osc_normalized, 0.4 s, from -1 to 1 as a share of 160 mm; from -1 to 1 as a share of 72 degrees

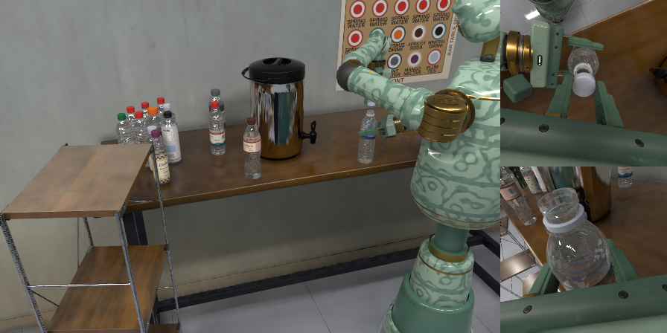R 420 -91 1184, 86 40 -32, 42 -91 0, 56. L 403 -99 1306, -1 1 -100, 91 41 0, 29. Base. Camera -331 1273 1839, 63 -62 -47, -71 -70 -3

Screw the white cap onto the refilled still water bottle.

[0.000, 0.000, 0.000, 0.000, 0.000, 0.000, 0.02, -0.006, -0.001, -0.112, 0.000, 0.000, 0.000, 0.64, 0.000, 0.000, 0.000]
